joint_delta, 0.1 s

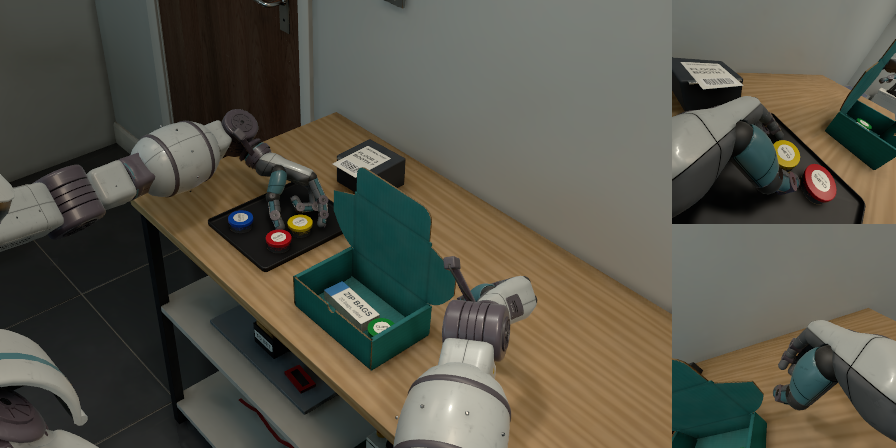R joints 80 52 -43 98 58 -46 74, 888 -236 173, 27 72 -64, 94 -35 0, 29, tips 21 33 153, 30 83 154, 6 83 155. L joints 91 30 -37 36 105 -81 -25, 907 288 24, -38 -66 -64, -87 49 1, 45, tips 21 -13 153, 22 -103 155, 9 -54 93. Torso joints 373. Base. Camera -7 -922 1153, 51 61 -60, 77 -64 0

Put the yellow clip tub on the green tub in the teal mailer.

R500500500500500500500501t499499500i500500500m500500500 L500499500498500500499496t500494500i500503500m500500500 B500500500
